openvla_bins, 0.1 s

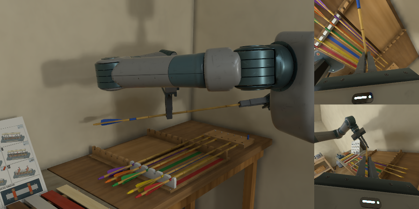R 381 -3 1456, -98 13 -12, -9 25 96, 9. L 52 47 1418, 5 89 45, -17 -44 88, 7. Base. Camera 581, 0 -97 -23

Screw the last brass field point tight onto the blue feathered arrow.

128 128 128 85 134 123 0 128 128 128 140 126 129 1 128 128 128
